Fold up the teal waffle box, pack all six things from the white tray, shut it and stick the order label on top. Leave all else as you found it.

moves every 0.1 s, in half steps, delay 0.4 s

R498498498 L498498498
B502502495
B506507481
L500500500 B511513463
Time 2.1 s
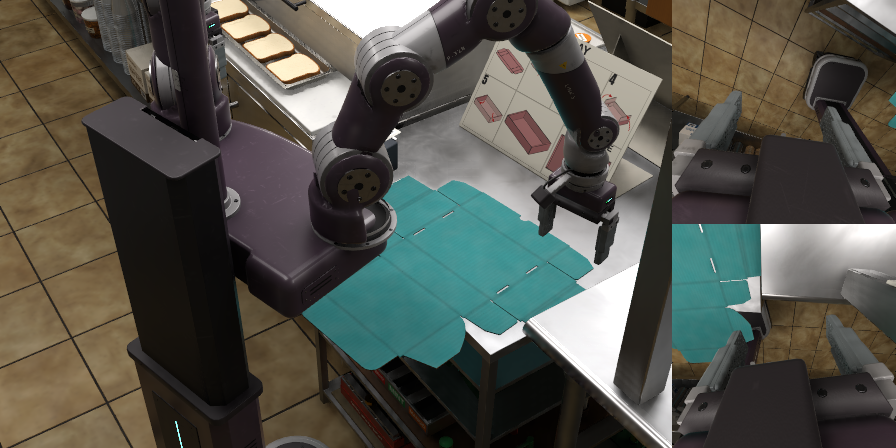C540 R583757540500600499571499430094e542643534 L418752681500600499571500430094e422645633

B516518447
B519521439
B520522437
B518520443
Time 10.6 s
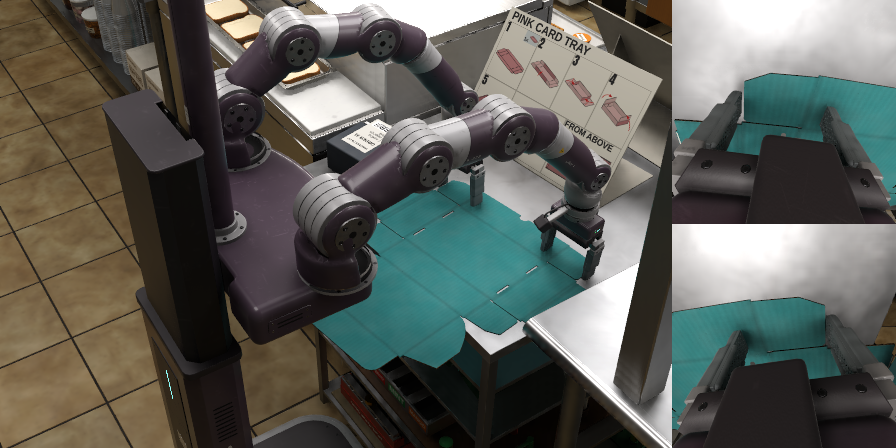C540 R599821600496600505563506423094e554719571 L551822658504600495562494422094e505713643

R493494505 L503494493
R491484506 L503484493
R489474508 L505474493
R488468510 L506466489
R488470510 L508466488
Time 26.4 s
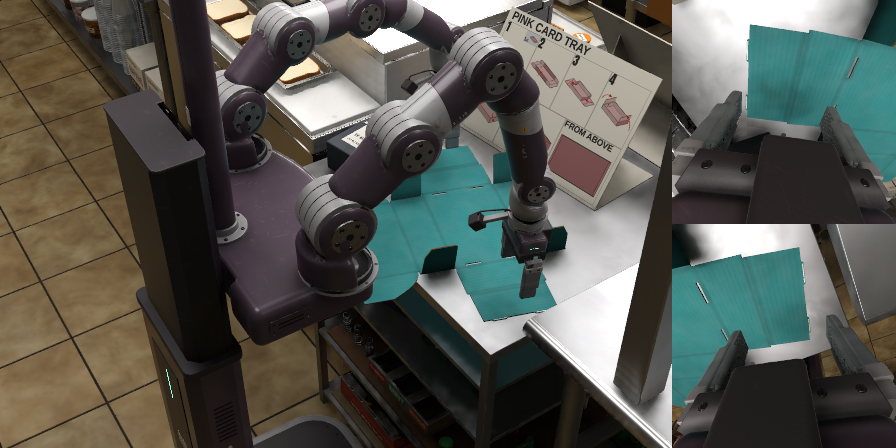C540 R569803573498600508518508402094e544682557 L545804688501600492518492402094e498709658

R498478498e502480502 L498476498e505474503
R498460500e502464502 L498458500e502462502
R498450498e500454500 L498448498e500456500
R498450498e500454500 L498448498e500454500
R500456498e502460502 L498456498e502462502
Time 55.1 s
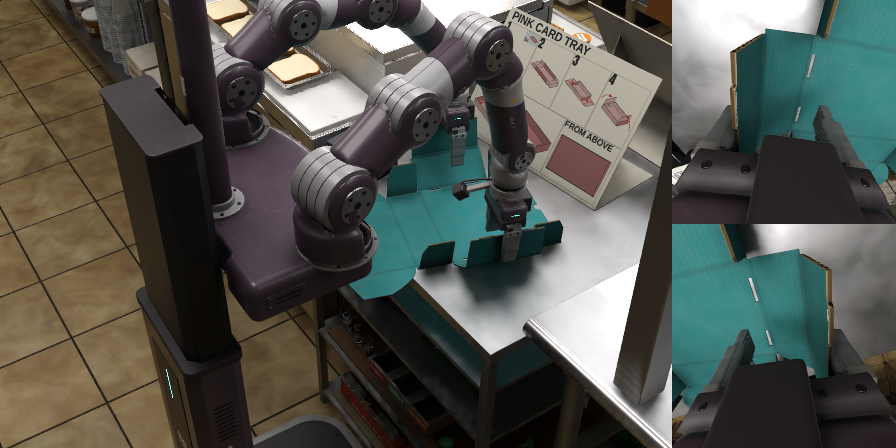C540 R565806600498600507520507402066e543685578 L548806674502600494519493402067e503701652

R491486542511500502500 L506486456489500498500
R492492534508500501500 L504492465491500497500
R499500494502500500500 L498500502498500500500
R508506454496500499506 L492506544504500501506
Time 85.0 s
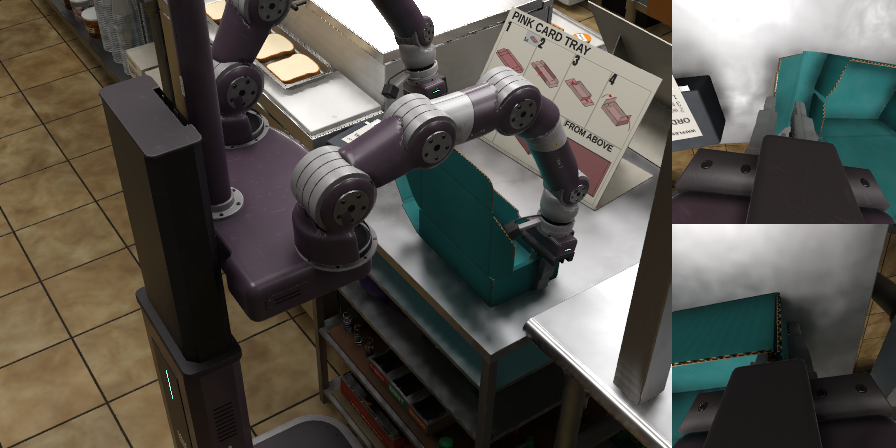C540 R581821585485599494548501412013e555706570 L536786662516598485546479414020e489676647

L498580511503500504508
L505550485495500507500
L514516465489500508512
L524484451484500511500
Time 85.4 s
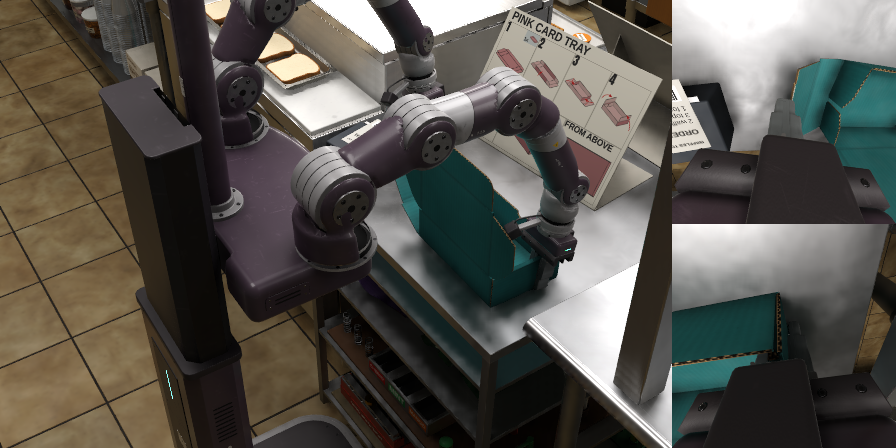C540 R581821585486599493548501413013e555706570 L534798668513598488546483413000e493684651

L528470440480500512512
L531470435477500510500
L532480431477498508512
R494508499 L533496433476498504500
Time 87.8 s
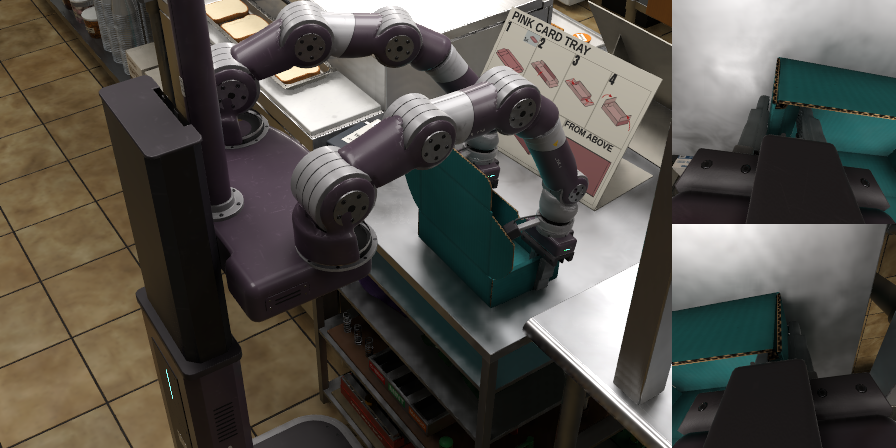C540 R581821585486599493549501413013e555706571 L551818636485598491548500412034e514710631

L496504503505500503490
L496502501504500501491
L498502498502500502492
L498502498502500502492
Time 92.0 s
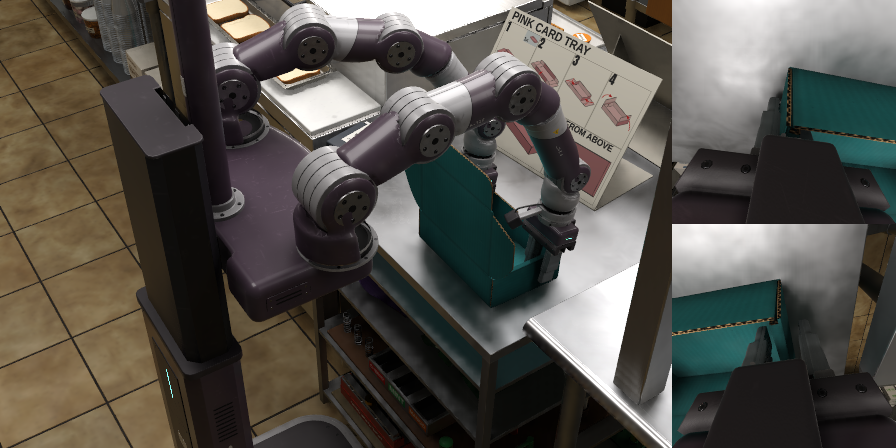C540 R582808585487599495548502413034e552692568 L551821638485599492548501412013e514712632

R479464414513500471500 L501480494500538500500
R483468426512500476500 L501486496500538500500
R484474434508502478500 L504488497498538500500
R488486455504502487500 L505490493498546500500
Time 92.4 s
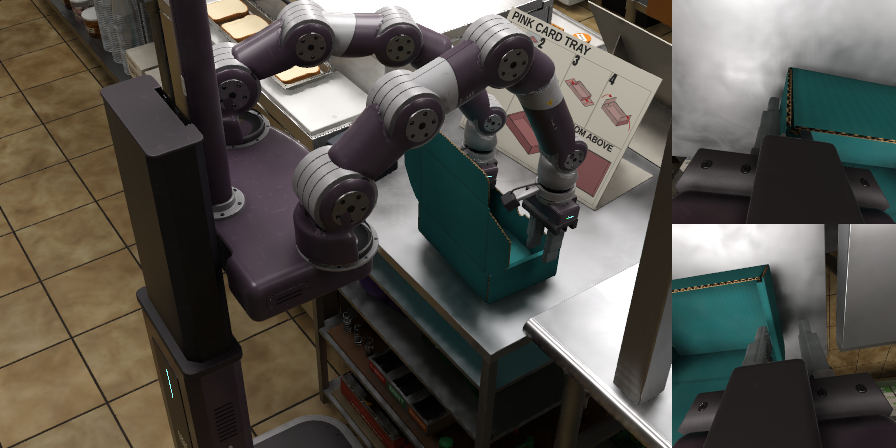C540 R579792573500600503549503413034e545673556 L551816638484599494540501408013e514707630

R491496481 L510490488500556500500
L520492484500562500500
L527496481500566500500
L528498477500568500500
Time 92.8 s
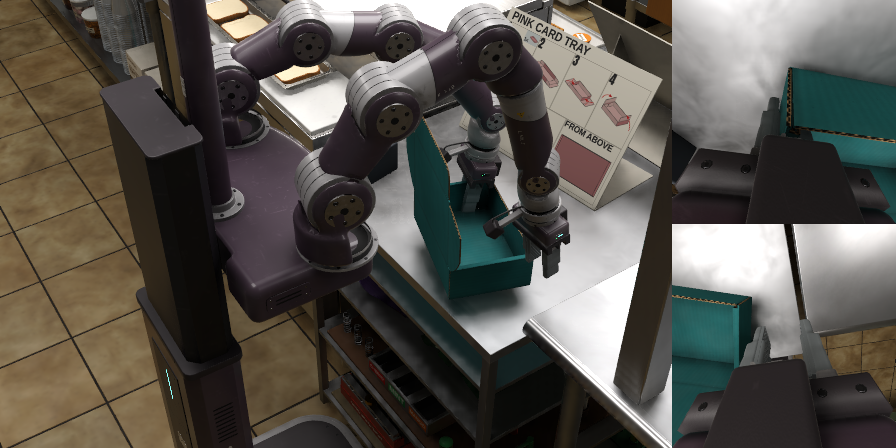C540 R577787560516598512549502413037e539667547 L552813637483599498516501401013e514706629

L527498471500568500500
L527496467500568500500
L524498465500568498500
L520498462500568498500
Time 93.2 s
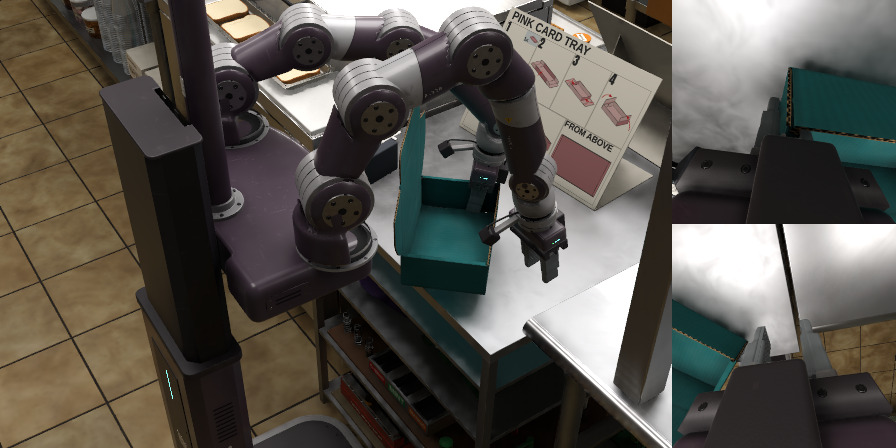C540 R576786558517598512549502413037e537667545 L557812633484599507464501407013e515708623

L513500461500570500500
L507498460500570500500
L501496461500568500500
L495496462500568500500
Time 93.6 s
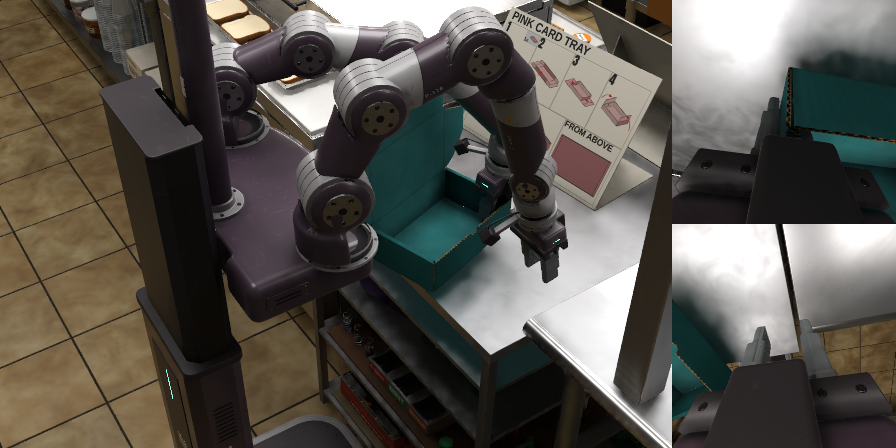C540 R576786558517598512549502413037e537666545 L563812626490599513423501436013e516709616

L488498466500568502500
L480498469500568502500
L473498472500568500500
L467500477500568500500
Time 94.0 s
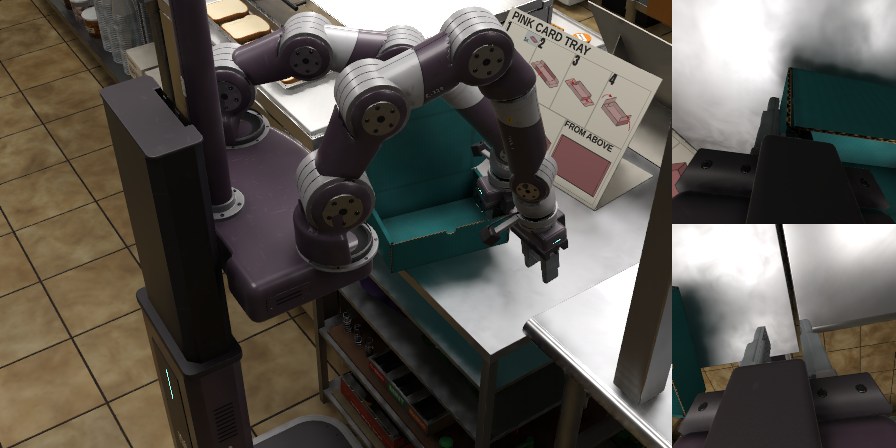C540 R576786558517598512549502413037e537666545 L565812618497599517403501477013e516708611

R496498501500500498500 L463504484500564500500
L460512491500560502500
L457518498502558502500
L456520502502556500500
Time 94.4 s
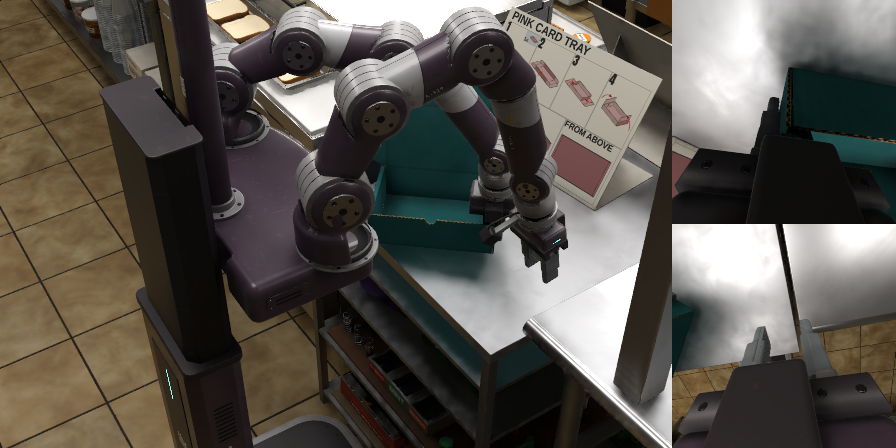C540 R576786558517598512549502413037e537667545 L561812611507599515406501534013e512701606

L456520504500550500500
L466518504500536500500
L478516502500522500500
L490512502500510500500
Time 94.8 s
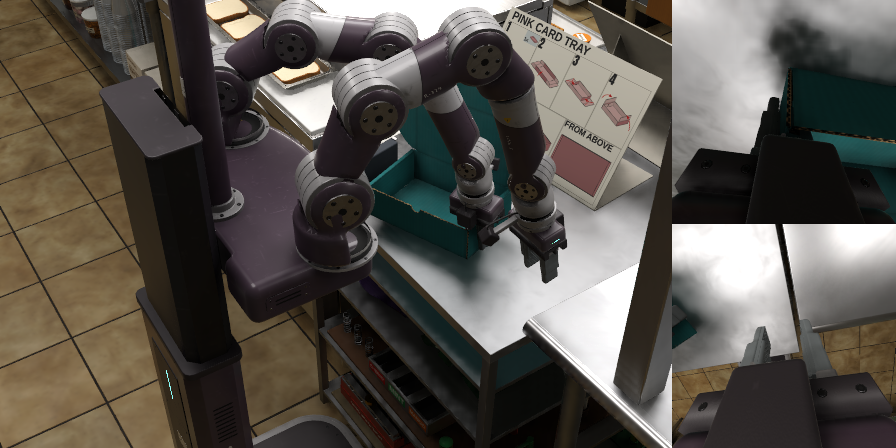C540 R576786558518598512549501413037e537667545 L553816609512599511431500572013e510698607

L496510501
hold
L498500500500500500517
hold
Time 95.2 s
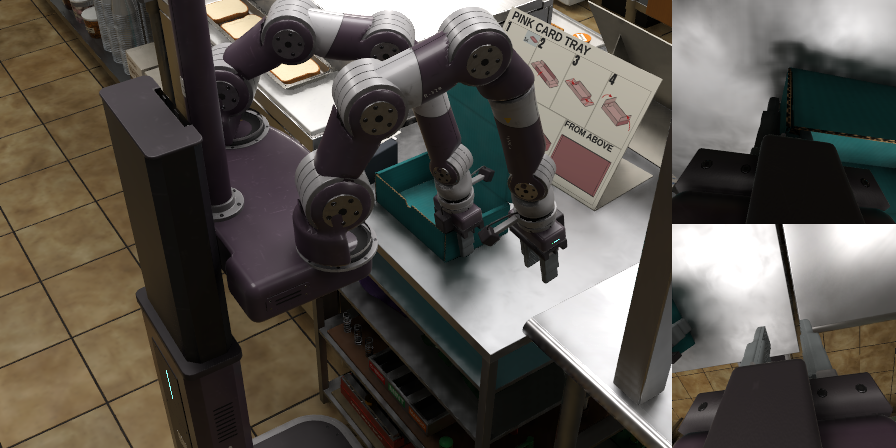C540 R576786558518598512549501413037e537667545 L547820609515599507451501587013e510700608

hold
hold
L498490500
L498450500
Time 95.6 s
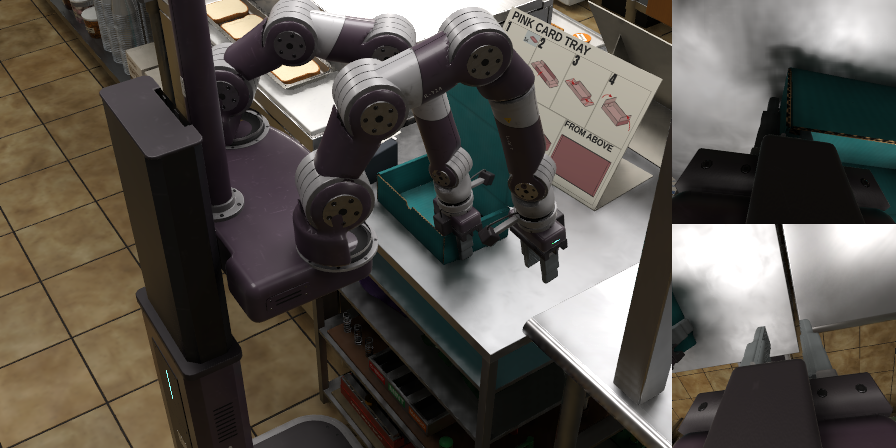C540 R576786558518598512549501413037e537667545 L547821609514599508451500587030e510700608

L494408503500496500500
L480392514498480502497
R493498505 L464398527493462505500
R480504534 L446412540490442510497
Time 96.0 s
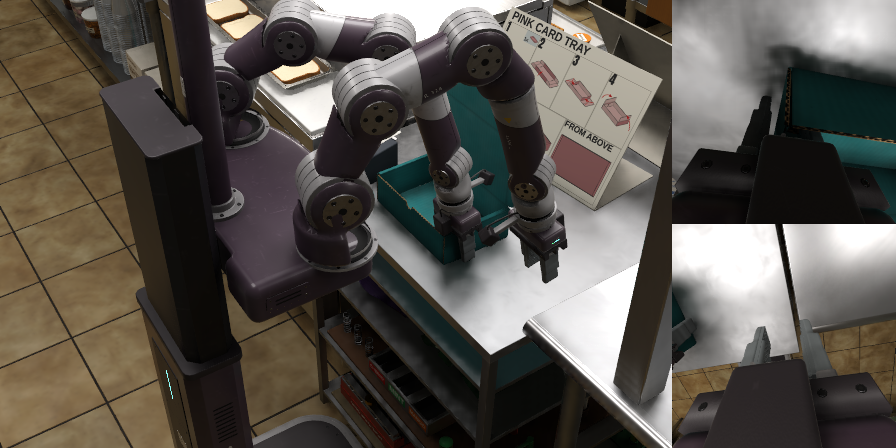C540 R576786558518598512549501413037e537667545 L547820609514599508451500587030e510700608

R463512564 L434420552488426512493
R453516580 L427428560486416513500
R452516582 L430432561486414511497
R451516580 L440442562491412508500
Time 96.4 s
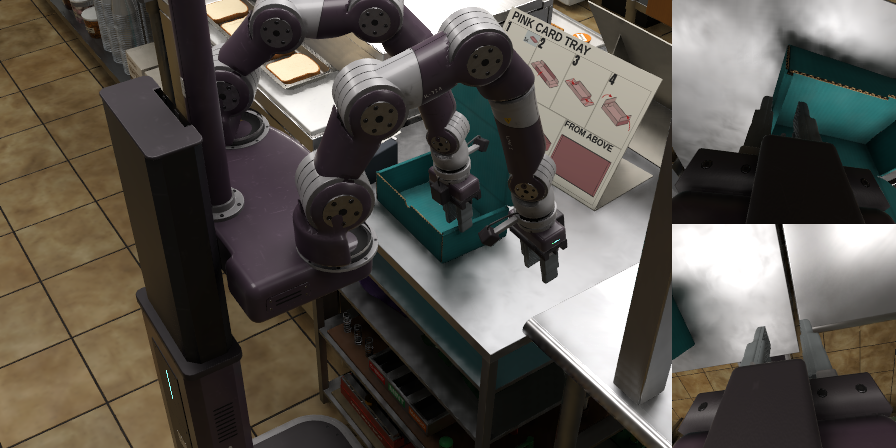C540 R575786559518598512549501413037e536667547 L543798613512599507435502576024e502677612

R454514581 L450454562495412505497
R456514581 L454464563497412505500
R454516581 L459466564498412502497
R454516581 L461468566500412502500
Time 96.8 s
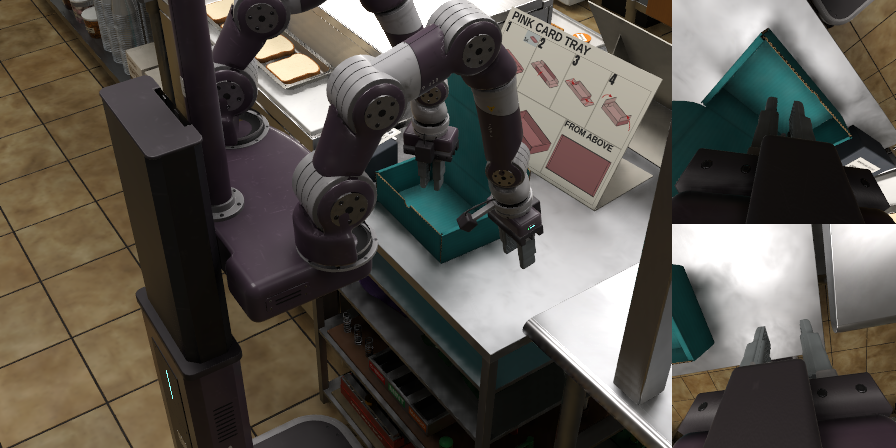C540 R566790575518598511549501413037e533669559 L529783625503600501404502526017e491664622

R454514581 L461468566500412502500
R456514581 L460470562500412502500
R459514576 L461472556500414500521
R472508550 L464478547499420496500
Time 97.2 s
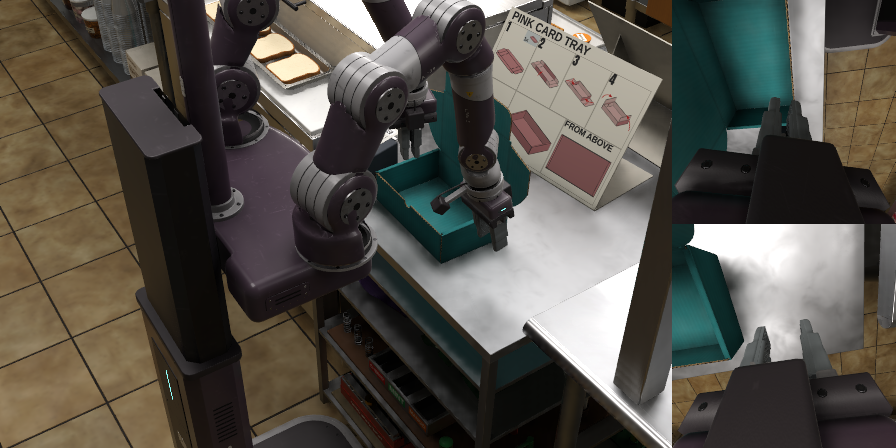C540 R556794592518598511549501413037e529672574 L520776638501600499407501464011e483658629

L462484539501422494527
L463486533501424492500
L465486531501426492521
R500498500500500500500 L465486531501426492500
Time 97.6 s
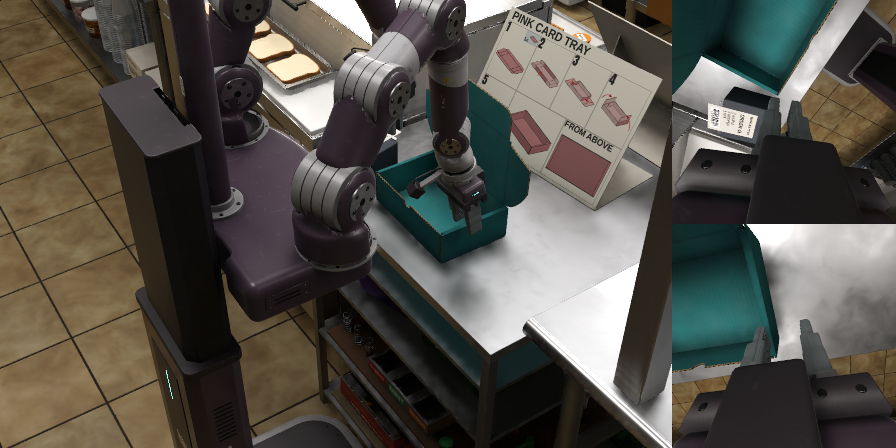C540 R547798608518598511549501413037e524675586 L512770651502600499446500416032e475654634

L463486531499426492520
L463486533499426492500
L465488531501432492500
L477492518501456496500
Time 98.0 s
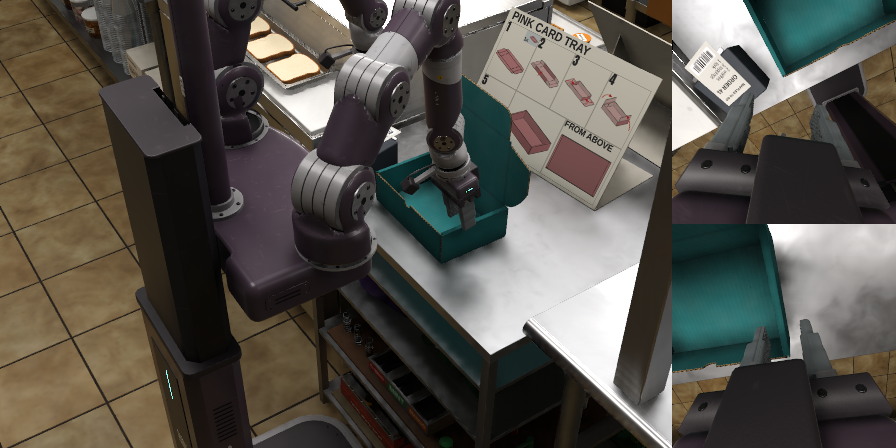C540 R547798609518598512549502413037e524675586 L505767658508600502498502400074e467651635

hold
hold
hold
hold
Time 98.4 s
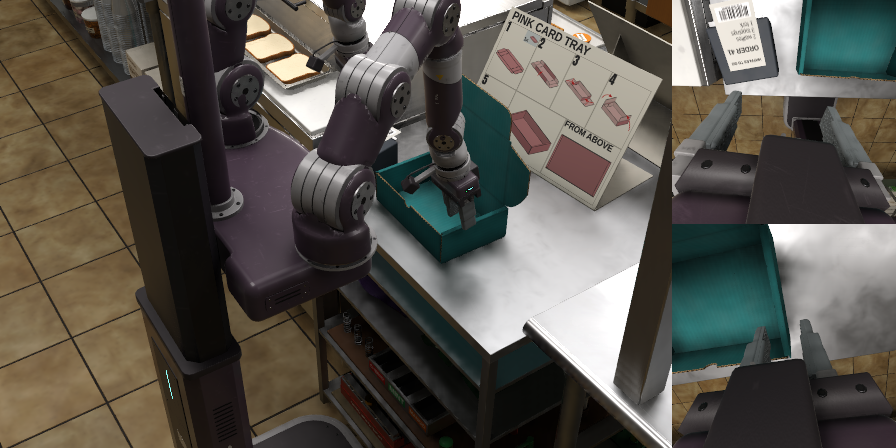C540 R547798610518598512549502413037e524675586 L498765664512599506543500410094e463650635

hold
R499498494 L497498496
hold
L499500496
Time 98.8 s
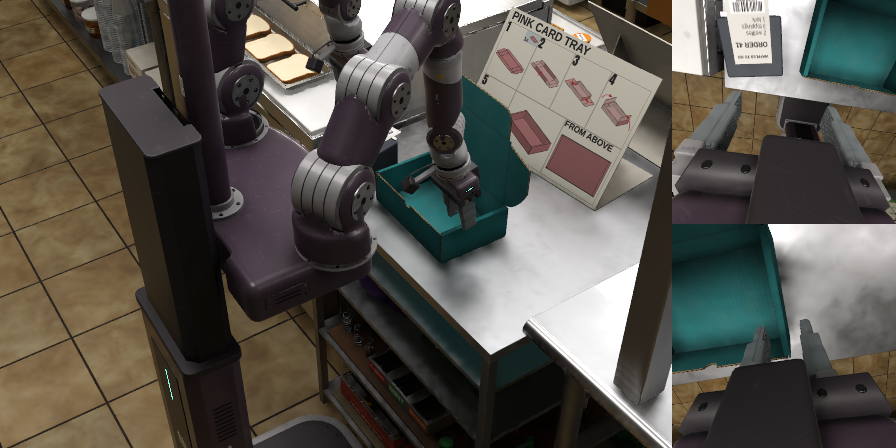C540 R547798610518598512549502413037e524675587 L498765665512599507549500413094e462649635

hold
hold
R499528504498500498497
R500556510
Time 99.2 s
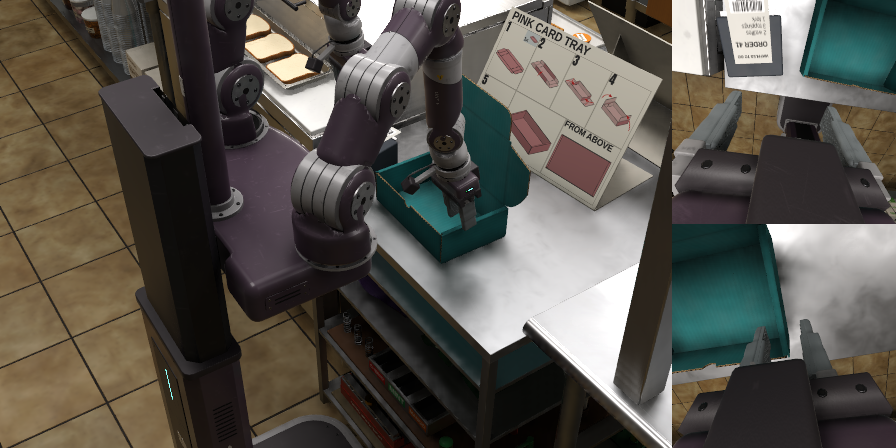C540 R547798609518598512549502413037e524675586 L497765665512599507549500413094e462649635

R499562508
R501552504500500500496
R500546500
R500540498
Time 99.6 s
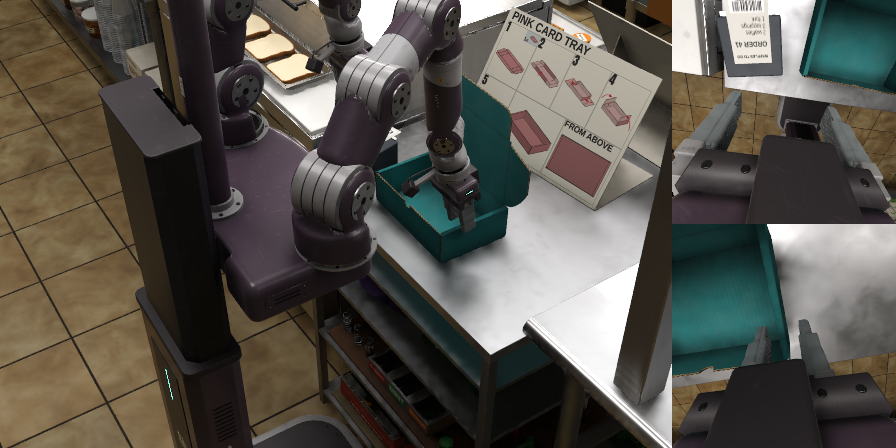C540 R547804610518598510549500413034e525680589 L497765665512599507549500413094e462649635

R500524498
hold
hold
R498498500502500500477
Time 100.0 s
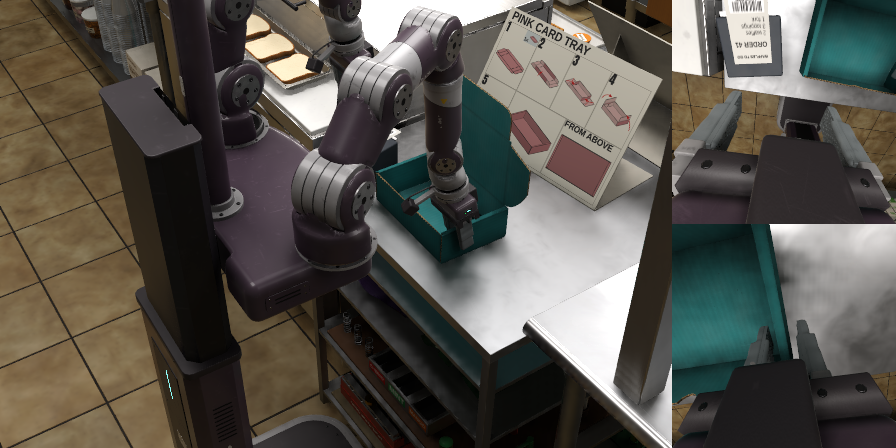C540 R547815611518598510549500413030e526691591 L498765665512599507549500413094e462649635

hold
hold
hold
hold
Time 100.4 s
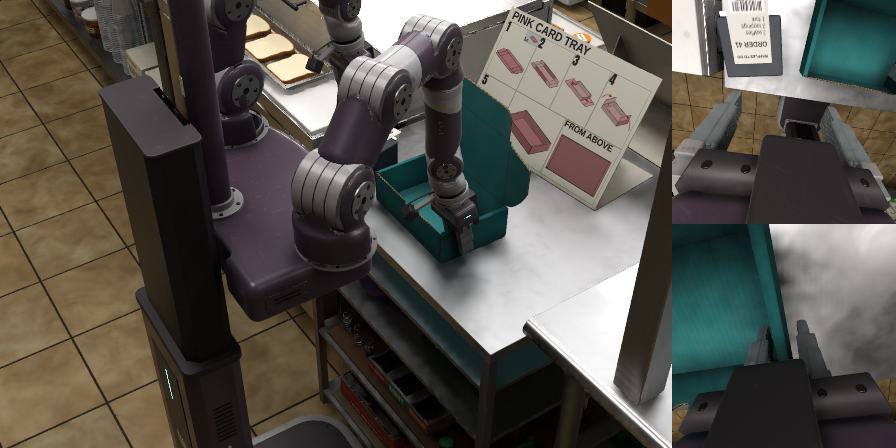C540 R547816611518598510549500413018e526692591 L498765665512599507549500413094e462649635

hold
R501466494
R502436487
R505432469
R509448446
R514464422500500500500
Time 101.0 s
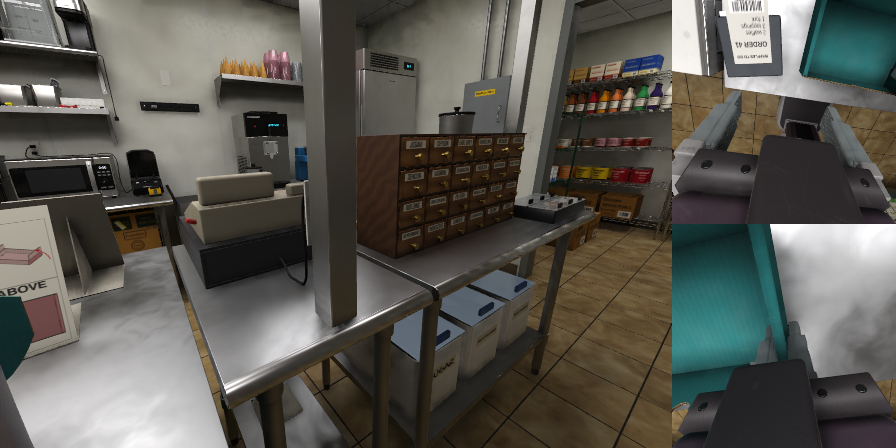C517 R401588299488598517584501554013e423464279 L350537246492599511584500554094e382421213

R589474522e583478506 Le500498500
R595476523
R597476523
R597478523
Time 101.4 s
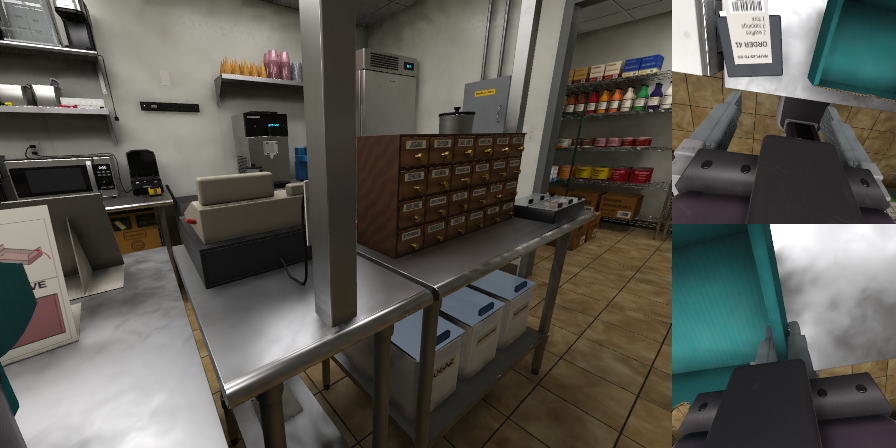C517 R408574301488598517584500554013e433450280 L350537246492599511584500554094e382421213

R595480523500500500500
R593478523 L502498498
R589478520
R558486511
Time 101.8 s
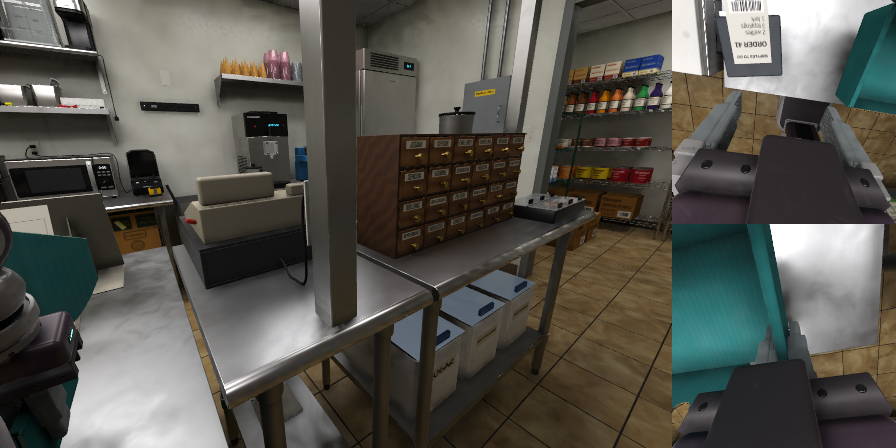C517 R428570307488598517584501555013e451447280 L350537246492599511584500554094e382421213

R523496503
R504500500
hold
hold
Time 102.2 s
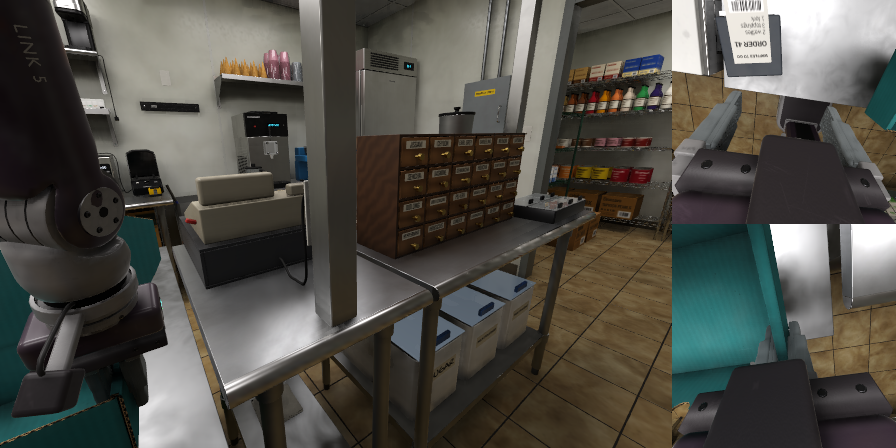C517 R446565312487598517583501555013e466445277 L350537246492599511584500554094e382421213

hold
hold
B500499497
B499497490
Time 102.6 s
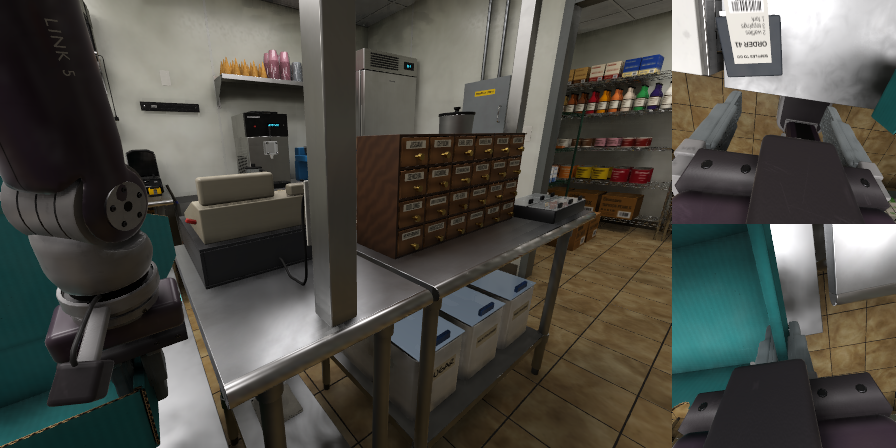C517 R447565312489598518584500555013e465445278 L350537246492599511584500554094e382421213

B498495483
B497494476
B497492469
B496490462
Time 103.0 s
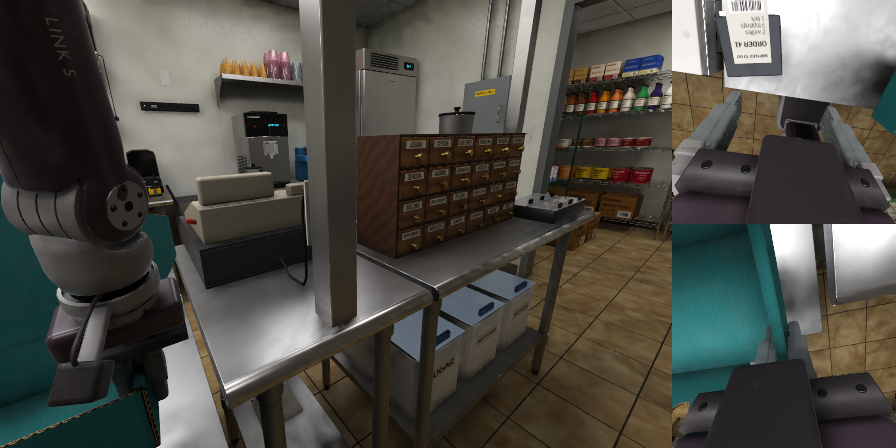C517 R448565312489598518584500554013e467445278 L351537247492599511584500554094e382421214

B495488456
B494486450
R502498498500500502500 B493485444
B492484439
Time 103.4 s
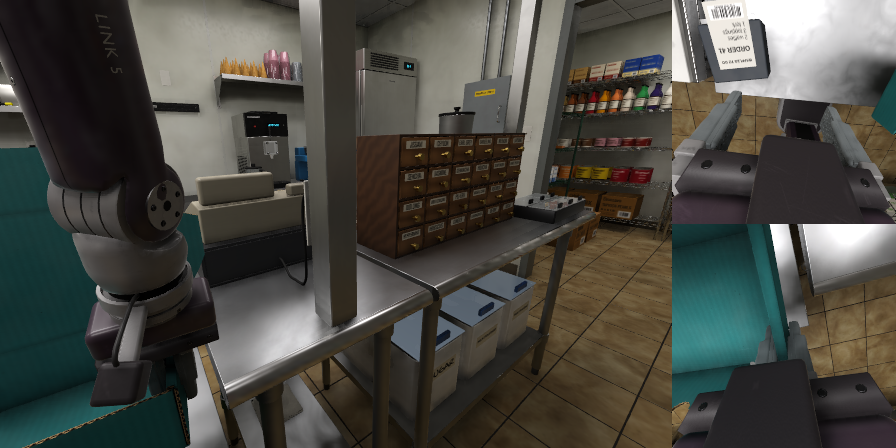C517 R458565313490598518587500549013e473445277 L356537254493599512588500548094e385421218

B492483434
B492481429
B491480425
B490479422
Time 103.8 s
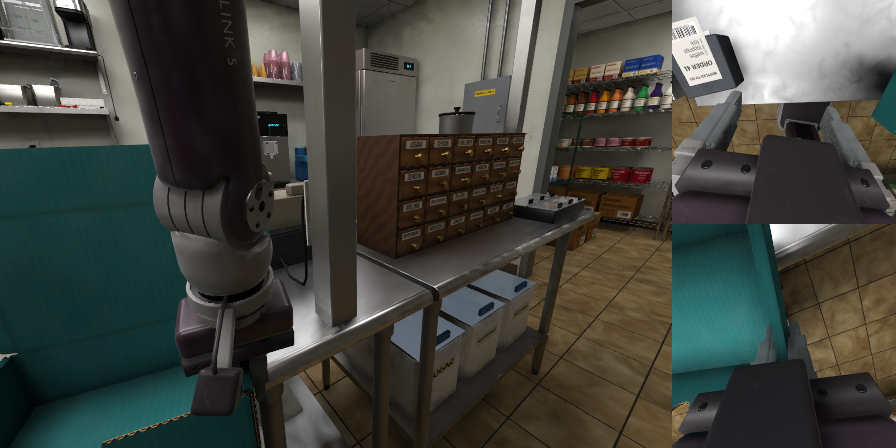C517 R483565311493598520594500534013e495445272 L373537270495599513594500533094e397421231

B490479419
B490478416
R500496498 B489477415
B489477414
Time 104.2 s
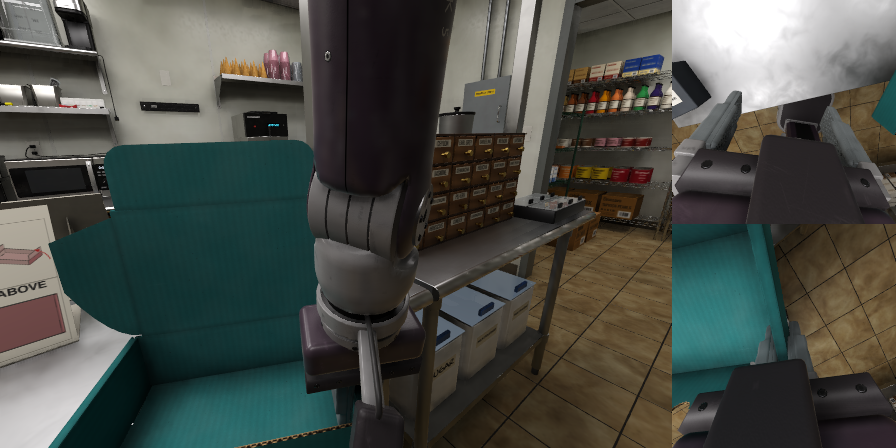C517 R513565303497598521599500513013e517445262 L397537286498599513599500513094e413421243

B489477413
B489477413
B489477413
B490478415
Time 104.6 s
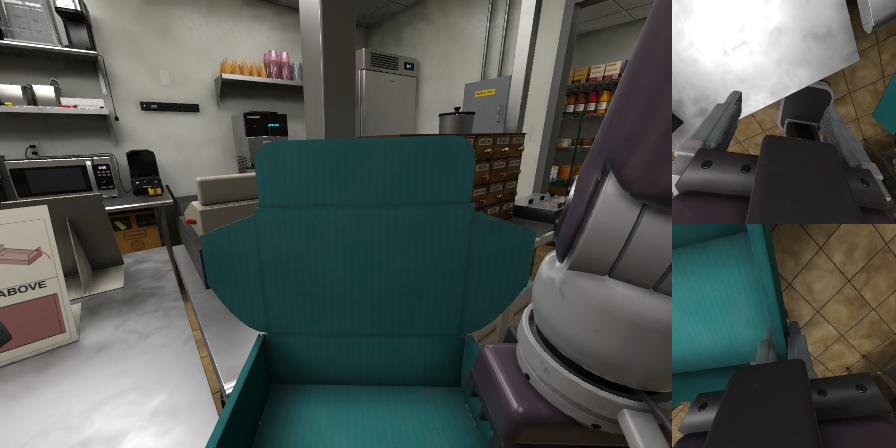C517 R542565288501598521600500492013e535445249 L424537296501599514600500491094e428421250

B490478417
B490479419
B490479422
B491480426
